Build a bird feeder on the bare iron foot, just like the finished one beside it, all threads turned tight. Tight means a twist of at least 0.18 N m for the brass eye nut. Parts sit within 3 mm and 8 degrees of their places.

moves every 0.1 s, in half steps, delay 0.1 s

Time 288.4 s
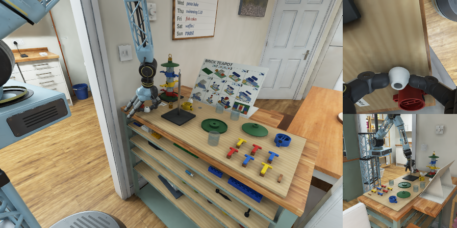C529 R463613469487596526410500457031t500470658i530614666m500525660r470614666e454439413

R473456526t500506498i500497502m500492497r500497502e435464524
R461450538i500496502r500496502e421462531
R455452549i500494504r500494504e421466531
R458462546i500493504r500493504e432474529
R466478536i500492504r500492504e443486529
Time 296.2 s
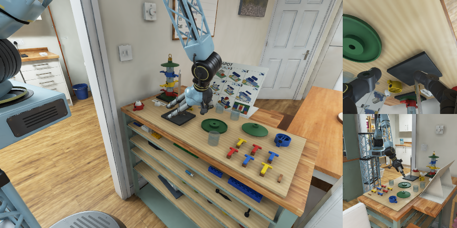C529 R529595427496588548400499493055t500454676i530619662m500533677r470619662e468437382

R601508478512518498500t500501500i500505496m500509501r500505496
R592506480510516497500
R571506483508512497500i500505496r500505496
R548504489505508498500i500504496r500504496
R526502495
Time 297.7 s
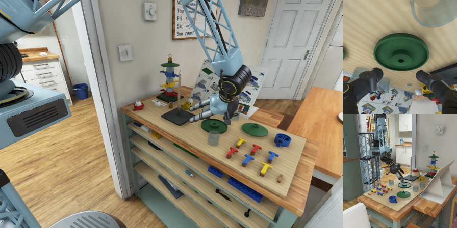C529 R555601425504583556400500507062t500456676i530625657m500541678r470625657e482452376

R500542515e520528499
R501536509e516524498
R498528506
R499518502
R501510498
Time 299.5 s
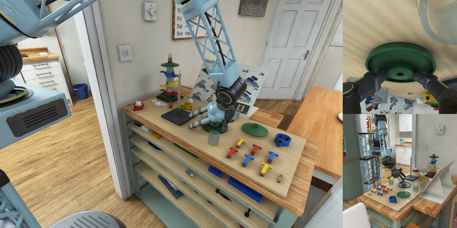C529 R555610427505583556400501507045t500465675i530621660m500533678r470621660e486458376

R500486500i500492506r500492506
R497472501i500492506r500492506
R493452506i500492505r500492505
R489432511500498500500i500492505r500492505
R485414516500496500500i500493504r500493504
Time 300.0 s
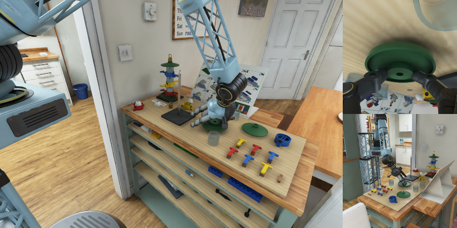C529 R554603428504583556400500507044t500465675i530608670m500532678r470608670e481452377

R481402520500494500500i500493504r500493504
R478396523500494500500
R475394525499494502500
R476392523499494502500i500497501r500497501
R477392525500492500500
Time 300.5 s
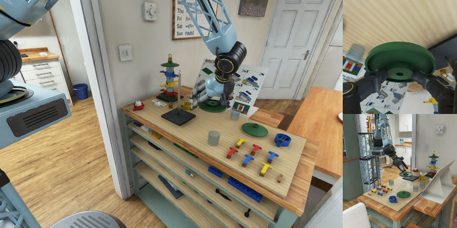C529 R549581433502583556400501503044t500465675i530600674m500532678r470600674e470438380

R477392525500492500500i500497501r500497501
R474394526500492500500i500496501r500496501
R472400532499492502500
R465408540501494503500e446460500
R462420547502496501500e449462499
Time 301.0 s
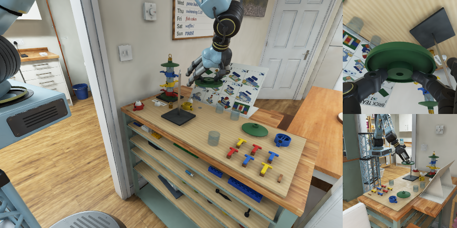C529 R542551440498583556400500496044t500465675i530594676m500532678r470594676e451422382

R460432547500496500500
R467448539
R478468528
R488484515
hold
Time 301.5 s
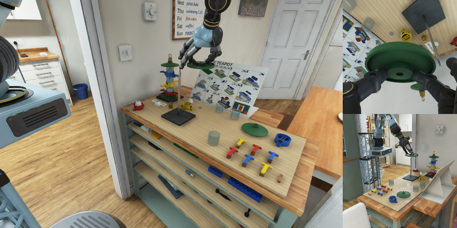C529 R534538450497583556400500494044t500465675i530594676m500532678r470594676e443417383

R497496503
hold
hold
hold
R485502500
R465502501
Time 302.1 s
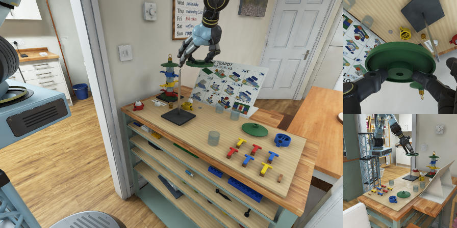C529 R533537451497583556400500494044t500465675i530594676m500532678r470594676e442416383

R442502505
R427502505501500498500
R421504505
R423506504
R442514505500500500500
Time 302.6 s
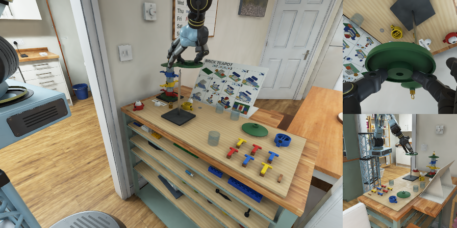C529 R517538452498583556400501495044t500465675i530594676m500532678r470594676e431410380

R464524505
R485530500
R494534498
R500538500
R500548500
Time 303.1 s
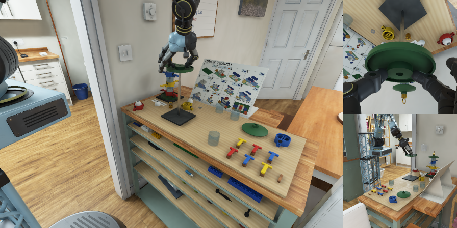C529 R510544452498582557400501495044t500465675i530594676m500532678r470594676e431410381

R500566500
R500582500
R500594500e564538508
R500596500
R498596499
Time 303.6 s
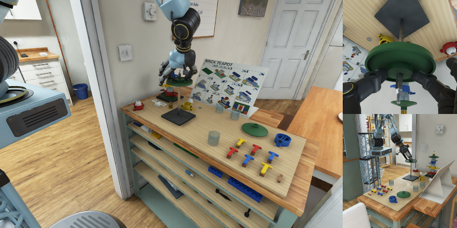C529 R510564452498583556400501494044t500465675i530594676m500532677r470594676e446419384

R498596499
R500596500
R501594498
R499594497
R498588499
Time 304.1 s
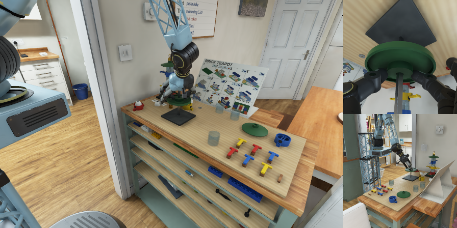C529 R510589452498582557400501494043t500465675i530594676m500532677r470594676e463433386

R500570500
R500550500
R498534499
R499526497
R500518500
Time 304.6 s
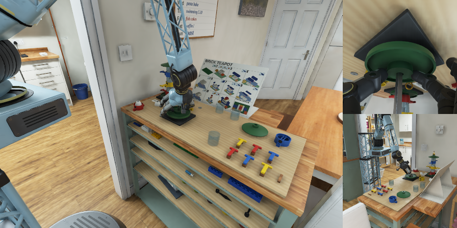C529 R510604452498582557400501495043t500465675i530594676m500532677r470594676e471442386

R500510500
R500504500
R500502500
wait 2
Rt500506499m500491498
Rt500500501m500499500
Rt500499500m500501500
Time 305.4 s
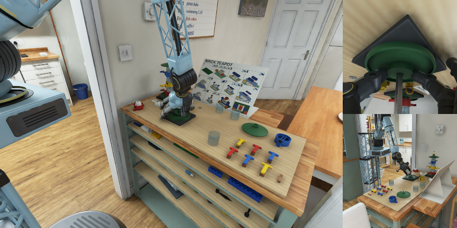C529 R510607452498582557400501495044t500465676i530594676m500532677r470594676e473444385

hold
Rt500499499m500501500
Rt500499500i500502499m500502500r500502499
Rt500495500i500504498m500506500r500504498
Rt500490500i500514493m500511500r500514493
Rt500488500i500522488m500513501r500522488
Rt500491500i500520488m500512501r500520488
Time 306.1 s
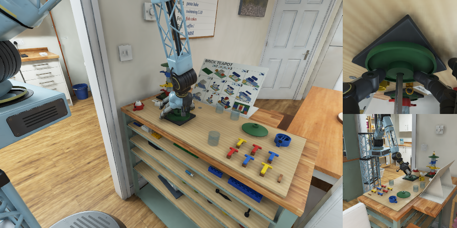C529 R510607452498582557400501495058t500457676i530603672m500539677r470603672e473444385

Rt500498500i500514490m500510501r500514490
Rt500501500i500509493r500509493
R498500499i500506495r500506495
R498498495m500504501
R499492487t500501500i500502498m500502501
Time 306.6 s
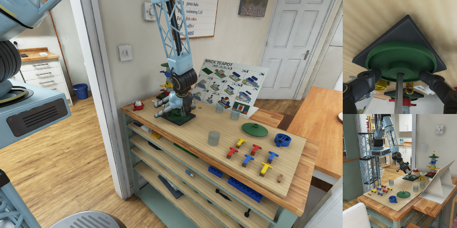C529 R510607452498582557400501495072t500453676i530623658m500548678r470623658e473443385

R501484477m500500501r500501499
R504478463m500496500
R509478450m500495499
R519478436m500495499
R529478427
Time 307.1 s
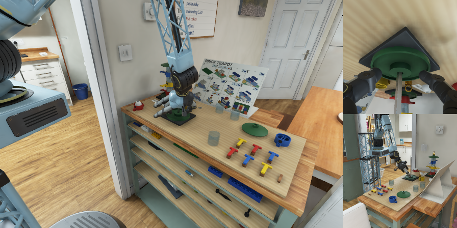C529 R511602443498582557400501495069t500454676i530625657m500546678r470624657e470439380

R537482422497502501500
R548484418496506500500
R553484416496512500500e499492470
R555486414496516500500e499492470
R554486412493520502500e497492475
